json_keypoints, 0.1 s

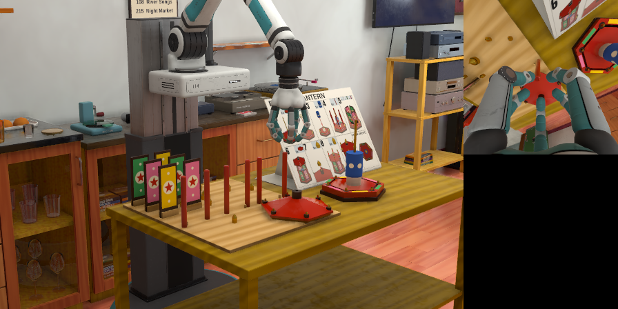R 625 -66 196, 0 0 -100, 100 -1 0, 44, tips 0 -30 146, 28 -9 146, 18 24 147, -18 24 147, -28 -9 146. Base. Camera 1925 -1450 605, -73 65 -24, 67 75 0
{"arm": {"points": [625.0, -66.3, 316.3, 592.9, -65.6, 196.3, 656.8, -66.3, 196.2], "thumb": [0.0, -29.8, 146.4], "index": [27.9, -8.9, 146.5], "middle": [17.5, 24.2, 146.6], "ring": [-17.7, 24.3, 146.7], "little": [-27.9, -9.0, 146.2]}, "base": [0.0, 0.0, 0.000]}

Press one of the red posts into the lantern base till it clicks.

{"arm": {"points": [622.5, -73.2, 301.4, 591.0, -73.0, 181.3, 654.7, -73.8, 181.5], "thumb": [0.0, -29.4, 147.3], "index": [28.6, -8.9, 146.6], "middle": [17.5, 23.9, 146.7], "ring": [-17.8, 24.4, 146.6], "little": [-28.5, -9.0, 146.3]}, "base": [-0.1, -0.2, 0.000]}
